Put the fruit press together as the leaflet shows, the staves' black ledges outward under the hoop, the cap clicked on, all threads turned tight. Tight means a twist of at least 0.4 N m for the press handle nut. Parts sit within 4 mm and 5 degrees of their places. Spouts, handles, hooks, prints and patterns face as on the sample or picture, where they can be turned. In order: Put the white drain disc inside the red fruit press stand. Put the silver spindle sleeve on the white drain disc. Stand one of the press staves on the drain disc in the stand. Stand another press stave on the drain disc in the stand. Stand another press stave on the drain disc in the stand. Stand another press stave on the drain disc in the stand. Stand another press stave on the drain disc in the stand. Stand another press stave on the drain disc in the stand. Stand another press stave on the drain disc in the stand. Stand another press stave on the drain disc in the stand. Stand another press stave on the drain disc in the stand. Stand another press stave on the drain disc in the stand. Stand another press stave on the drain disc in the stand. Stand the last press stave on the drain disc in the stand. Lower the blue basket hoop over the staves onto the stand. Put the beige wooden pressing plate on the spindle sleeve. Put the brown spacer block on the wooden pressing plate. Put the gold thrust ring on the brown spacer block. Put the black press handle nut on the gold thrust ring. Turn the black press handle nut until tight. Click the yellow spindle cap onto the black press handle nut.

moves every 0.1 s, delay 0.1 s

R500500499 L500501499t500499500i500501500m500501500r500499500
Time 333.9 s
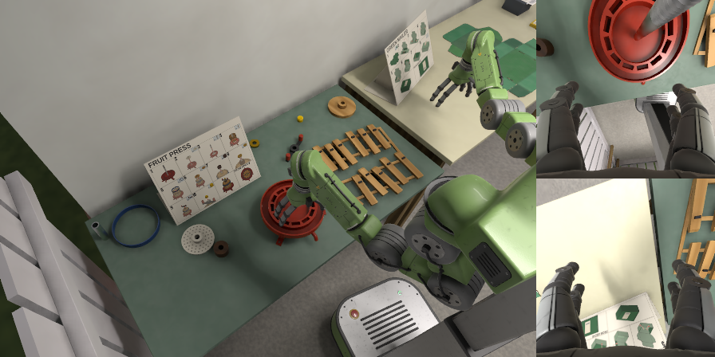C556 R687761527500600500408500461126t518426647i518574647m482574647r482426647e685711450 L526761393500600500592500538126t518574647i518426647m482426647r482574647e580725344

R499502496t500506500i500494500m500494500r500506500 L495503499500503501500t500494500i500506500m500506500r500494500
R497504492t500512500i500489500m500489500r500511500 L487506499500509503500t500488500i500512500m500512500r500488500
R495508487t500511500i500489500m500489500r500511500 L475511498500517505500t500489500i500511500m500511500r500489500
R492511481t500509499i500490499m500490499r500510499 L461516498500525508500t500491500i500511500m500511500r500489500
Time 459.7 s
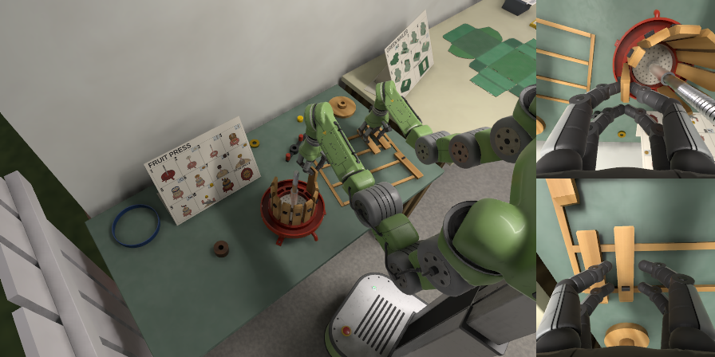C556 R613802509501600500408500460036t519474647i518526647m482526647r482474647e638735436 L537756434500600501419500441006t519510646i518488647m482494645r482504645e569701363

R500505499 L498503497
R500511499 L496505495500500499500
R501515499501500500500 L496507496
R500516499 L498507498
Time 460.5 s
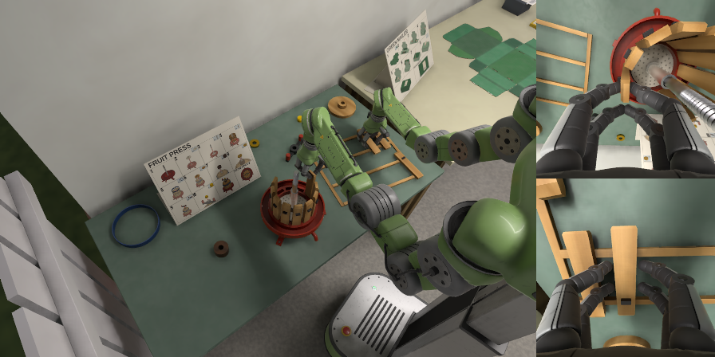C556 R613811509501600500408501460036t519474647i518526647m482526647r482474647e637734437 L536761433500600500419501441006t519510646i518488647m482494645r482504645e568703362

R500500499 L500505498
hold
hold
hold
Rt500505500i500494500m500494500r500505500 L500506499t500491496i500515494m500512494r500488494
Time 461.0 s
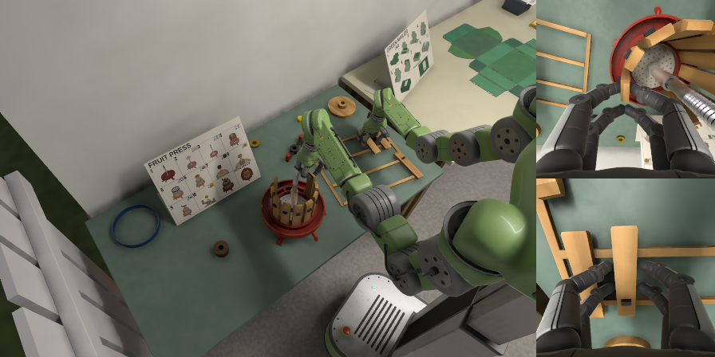C556 R613811509501600501408501460036t519474647i518526647m482526647r482474647e637734437 L536762433500600500419501441006t519510646i518488647m482494645r482504645e568704362

L500511499t500501500i500501500m500501500r500499500e499506502
Rt500505500i500493500m500494500r500505500 L500510498i500499500m500499500r500501500
Rt500501500i500497499m500494500r500505500 L500505498t500501500i500498500m500499500r500501500
Rt500504498i500493497m500494498r500505498 L500502499t500501499i500498499m500498499r500502499
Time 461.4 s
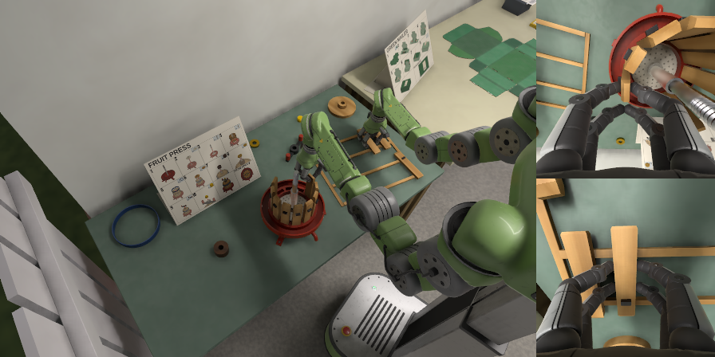C556 R613811509500600501408501460028t519478647i518522648m482522647r482478647e637735437 L536766433500600500419501441010t519512647i518486647m482492646r482506646e568706362

Rt500510496i500486494m500487495r500513495 L501500499t500502499i500498499r500502499
Rt500515495i500480492m500480492r500520492 L501493498t500508500i500493499m500491500r500512500
R500499499i500480492r500521492 L501486499t500508500i500493500m500489501r500513501
R500491499t500514495 L505478502503499498500i500495500r500511501
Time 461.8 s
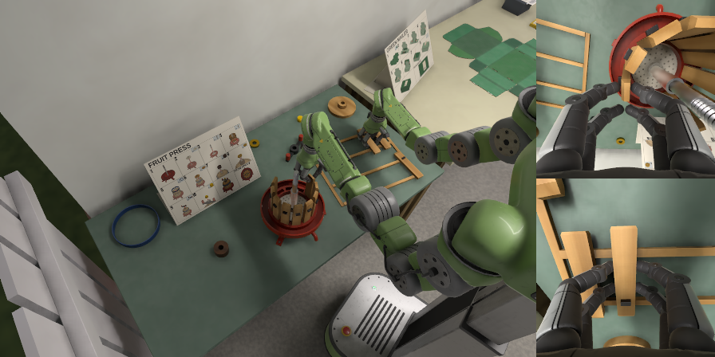C556 R613811509501600501408501460025t519479646i518520646m482520646r482479646e637735437 L536764433500600501419501441020t519518646i518482646m482487645r482512646e568705362

R500481498500497500500m500481492r500520493 L513475507507498495500t500502500r500506501
R498471492498486502500 L525486515513496490500
R495466485495473504500 L537501522519493485500m500499500
R492469479494460506500 L542507525522491482500
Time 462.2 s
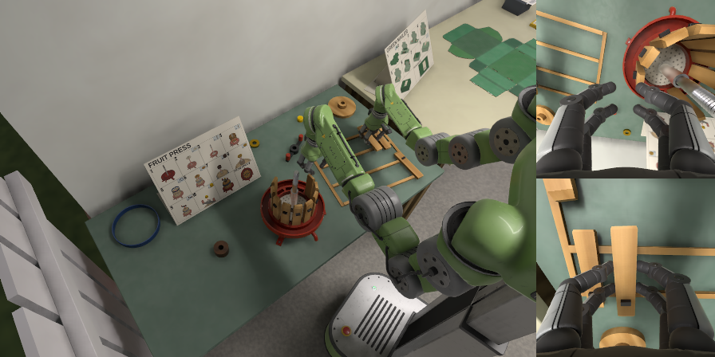C556 R612801507498600499415498448025t519479646i518520646m482520646r482479646e638736434 L544756439511598515423518438027t519521646i518479646m482480646r482520647e570705358

R490475475494452508500 L542507525523489482500
R490478473494448510500 L540505522522487482500
R490479473494447512500 L538504518522487482500
R490479473496448515500 L533505511522491481500
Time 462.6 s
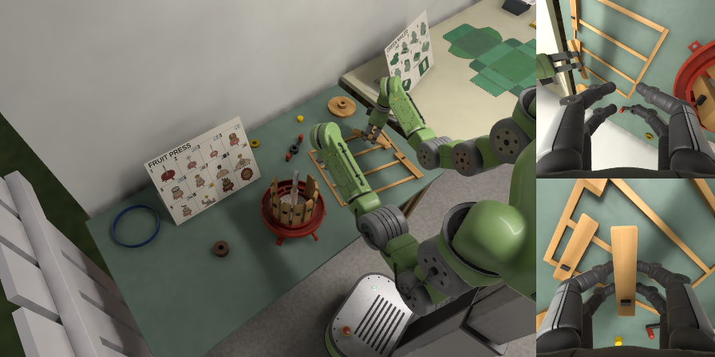C556 R607789495490598485481483403025t519479646i518520646m482520646r482479646e639737432 L564758451531580552447560440027t519521646i518478646m482480646r482520647e576715348

R490479472497449516500 L529508505521495480500
R490479473498450517500 L524510502520498480500
R489481475499453518500 L521512502518500482500
R491484479500460517500 L519513507513500487500
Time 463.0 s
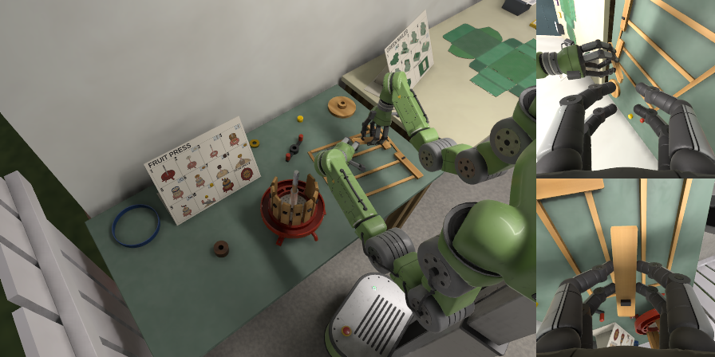C556 R603780485482595474547485413025t519479646i518520646m482520646r482479646e640734429 L575760454546555570468584456027t519521646i518478646m482479646r482520647e579725339

R493487483500468514500 L517513513508500492500
R496491487500477511500 L513510513504500496500
R497495491500485508500 L508507509
R499498495500493504500 L504503504
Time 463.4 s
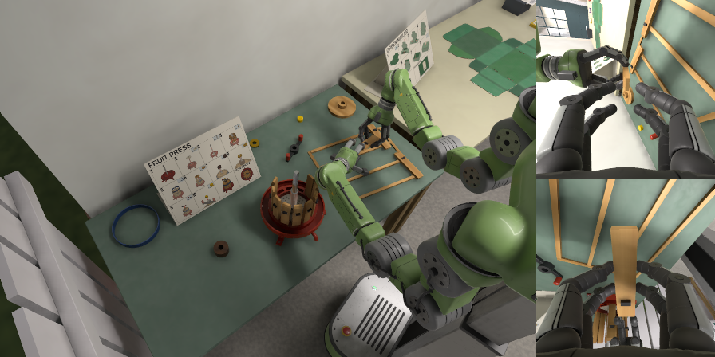C556 R600775478477591466580498441025t519479646i518520646m482520646r482479646e640729427 L582764459551542575477591465027t519521646i518478646m482479646r482520647e579728342

hold
hold
L500501498
L501501499t500498500i500503500m500502500r500497500
L503503503t500496500i500505500m500504500r500495500
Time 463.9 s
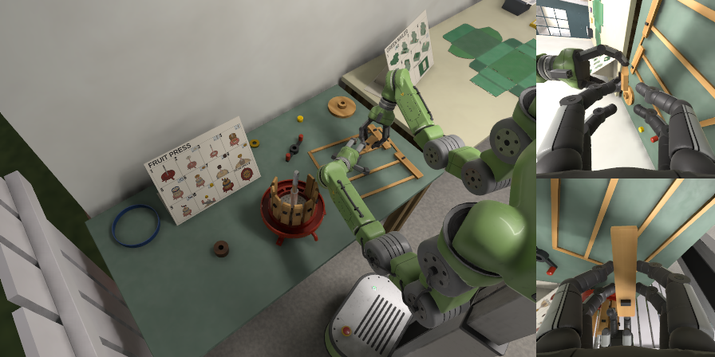C556 R600774478476591465583500444025t519479646i518520646m482520646r482479646e640729427 L582765460551542575477591464026t519521646i518479646m482480646r482520647e579728342

L505504508t500496500r500494500
L508506511t500496500i500505500m500504500r500494500
L509507512t500496500i500505500m500504500r500494500
L507507509t500496500i500505500m500504500r500494500
